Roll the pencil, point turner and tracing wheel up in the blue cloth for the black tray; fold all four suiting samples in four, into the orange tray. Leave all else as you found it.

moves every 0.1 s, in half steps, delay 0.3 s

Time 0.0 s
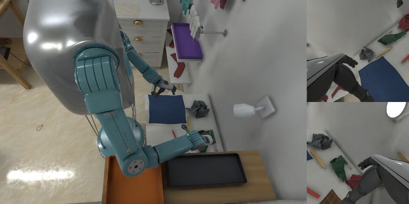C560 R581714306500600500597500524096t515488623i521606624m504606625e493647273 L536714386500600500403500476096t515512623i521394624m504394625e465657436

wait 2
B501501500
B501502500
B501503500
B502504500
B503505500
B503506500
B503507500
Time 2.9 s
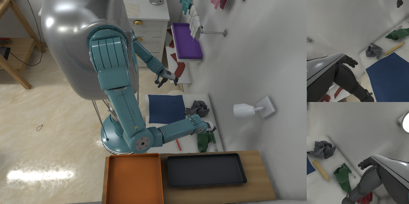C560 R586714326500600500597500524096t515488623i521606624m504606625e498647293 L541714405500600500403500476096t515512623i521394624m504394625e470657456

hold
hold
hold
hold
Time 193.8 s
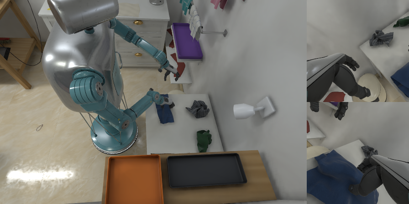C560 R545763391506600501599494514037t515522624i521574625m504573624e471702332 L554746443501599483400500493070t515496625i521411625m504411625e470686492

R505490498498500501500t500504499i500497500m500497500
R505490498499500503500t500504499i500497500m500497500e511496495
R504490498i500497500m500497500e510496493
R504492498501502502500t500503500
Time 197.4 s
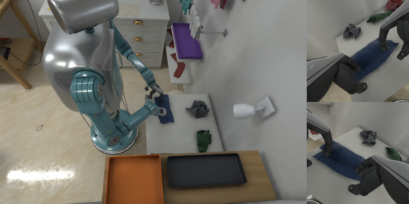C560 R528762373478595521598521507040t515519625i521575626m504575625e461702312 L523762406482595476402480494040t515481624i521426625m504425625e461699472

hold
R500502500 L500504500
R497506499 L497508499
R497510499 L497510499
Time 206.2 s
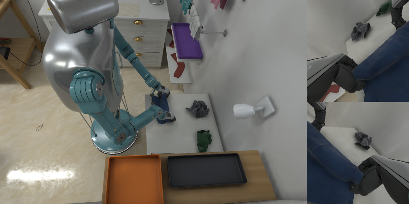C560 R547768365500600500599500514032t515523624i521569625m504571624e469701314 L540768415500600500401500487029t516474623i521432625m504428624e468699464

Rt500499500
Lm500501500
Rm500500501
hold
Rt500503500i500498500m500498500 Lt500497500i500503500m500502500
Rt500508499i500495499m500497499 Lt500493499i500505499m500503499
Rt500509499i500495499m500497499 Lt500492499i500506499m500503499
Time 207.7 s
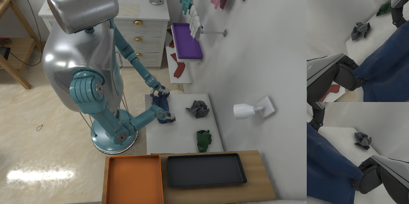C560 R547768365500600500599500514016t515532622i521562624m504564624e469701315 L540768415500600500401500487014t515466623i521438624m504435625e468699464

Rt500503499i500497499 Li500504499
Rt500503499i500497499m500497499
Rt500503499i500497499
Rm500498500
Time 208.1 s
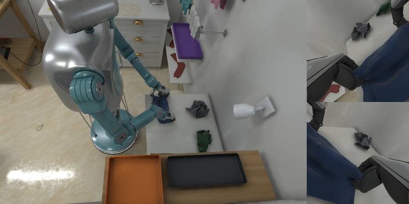C560 R547768365500600500599500514011t516535623i521559624m504561625e469701315 L540768415500600500401500487010t515464622i521440624m504437624e468699464

Rt500502500
hold
Rt501506498i500495499m500498499 Lt501494499i500504499m500502500
Rt501509498i499494499m500497499 Lt501492498i500506499m500503500
Rm500497499 Lt501492498
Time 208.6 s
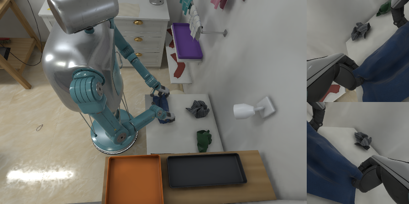C560 R547768365500600500599500514007t516536622i521557624m504559624e469701315 L540768415500600500401500487009t515463622i521441624m504438624e468699464

Rt500508498i499494498m500497499 Lt501492497i500506498m500503499
Rt501508497i500493497m500496499 Lt501491497i500506498m500504499
Rt501509497
Ri500493498 L500500500
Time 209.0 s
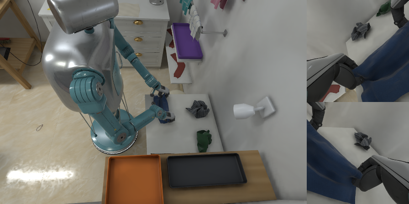C560 R547768365500600500599500514002t516539622i520556624m504557624e469701315 L540768415500600500401500487005t516461622i521443624m504440624e468699464

Li499506498
R500502500 L500502500
Ri500493497m501497499
Lt501491497i500506498
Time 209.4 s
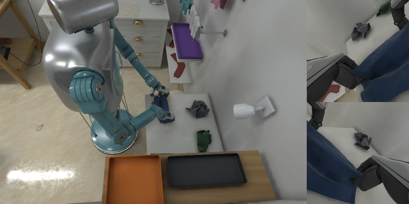C560 R547768365500600500599500514001t516539622i521555624m504556624e469701315 L540767415500600500401500487003t516461622i521443624m504441624e468699464

R499500498 L500500500
R499496498 L502496499
R500494500 L502494499
R502492499 L502492499
R502490499 L502490499m500503499
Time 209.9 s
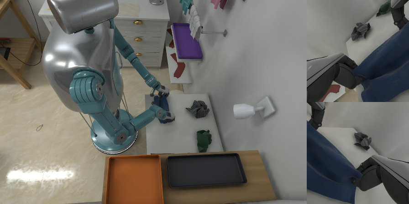C560 R547767365500600500599500514000t516539622i522555624m505555624e469701314 L540767415500600500401500487002t516460622i521443624m504441624e468699464

R502490499 L502490499
R502490499 L502490499m500502500
R502490499 L502490499m500502500
R500490500 L502490499i499507498
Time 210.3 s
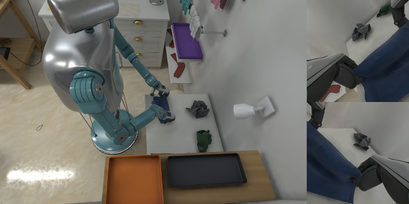C560 R547765364500600500599500514000t516539622i522555624m505554623e469701314 L540765415500600500401500487002t516460622i521443624m504442623e468699465

R500492500 L502492499
R500492500 L500492500t501491497
R502492499 L500490500m500503499
R502490499 L500490500
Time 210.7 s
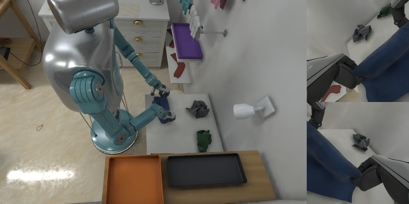C560 R547763364500600500599500514000t516539622i522555624m505554623e469700313 L540763415500600500401500487002t516460622i521444624m504442624e468698465

R500490500 L502492499i500507497
R500492500 L502492499t501490497
R502492499 L502490499
R502492499 L500492500
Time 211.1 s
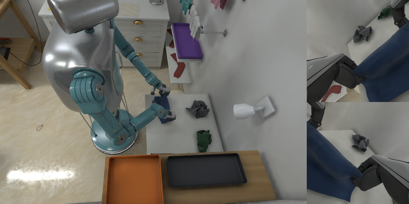C560 R547761364500600500599500514000t516539622i522555624m505554623e469700312 L541762415500600500401500487002t515460622i521444624m504443624e468698466

Li499508497m500503499
hold
hold
R505496498 L505494498t501490496
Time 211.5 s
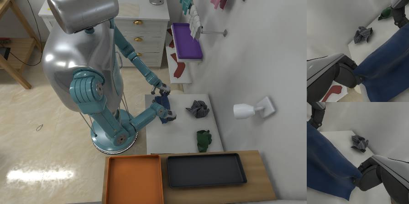C560 R548760364500600500599500514000t516539622i522555624m505554623e470700312 L541760414500600500401500487001t515460623i521444624m504442624e468698466

R509490496500502500500 L512488497
R512486493t500509497 L515486495500502500500
R513484494500502500500 L515486495
R513484494500502500500i499492498 L515484495500502500500
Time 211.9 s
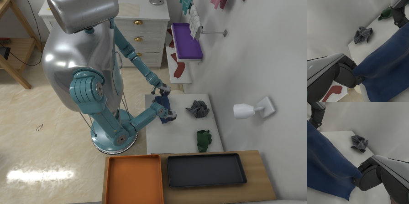C560 R549759364500600500599500513000t516539622i522555624m505554623e470700312 L542759414500600500401500487001t515460623i520444624m504443624e469698466

R511484495500502500500 L515486495500502500500
R511486495500502500500 L515486495500502500500
R511486495500502500500t501510497i499492497m500497500 L515486495500502500500
R513486494500502500500 L514484496500502500500e518492501
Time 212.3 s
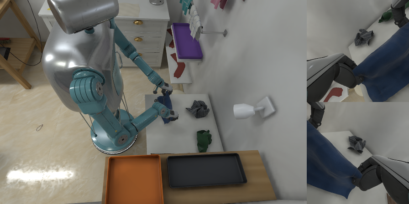C560 R551756362500600500599500512000t516539623i521555625m505554623e472699312 L545756413500600500401500488001t515460623i520444624m504443624e472697465

R513486494t501511496m500497499 L514486496500502500500
R513488494500502500500t501512496i499491497m500497499 L516486497
R514488496 L517488495500502500500
R515488495500502500500 L520490496500502500500
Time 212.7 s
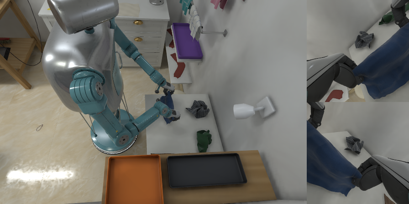C560 R554753361500600500599500510000t516539623i521555625m505554624e474699311 L548753412500600500401500490001t515460623i520444624m504443624e475695465

R515488495500502500500i500490496m500497499 L520490496500502500500
R515490495500502500500 L518488496500502500500
R516490497500502500500 L518488496500502500500
R516490497500502500500m500496498 L521488497
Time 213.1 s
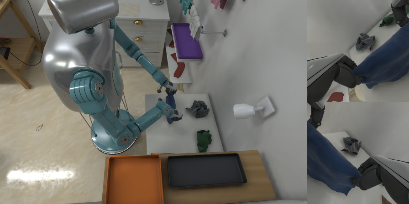C560 R557750360500600500600500509000t516539623i521554625m505553624e476698311 L552751411500600500400500491001t515460623i520444624m504443624e478694463

R515488495500502500500 L521490497500502500500
R515488495500502500500 L518490496
R514490496 L516490497500502500500
R508494499 L512492497
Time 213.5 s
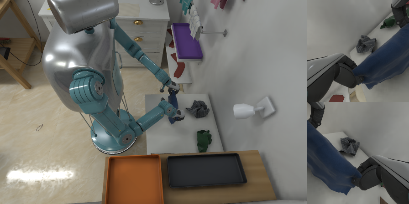C560 R560748360500600500600500507000t516539623i522554625m504553624e478697312 L556748411500600500400500492001t515460623i520444624m504443624e481693462

R504498498
hold
hold
hold
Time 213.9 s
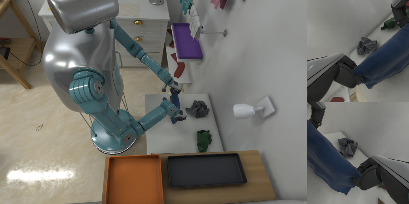C560 R562747359500600500600500507000t516539623i522554625m504553624e480696312 L559747410500600500400500493001t515460623i520444624m504443624e483692461

hold
hold
hold
hold
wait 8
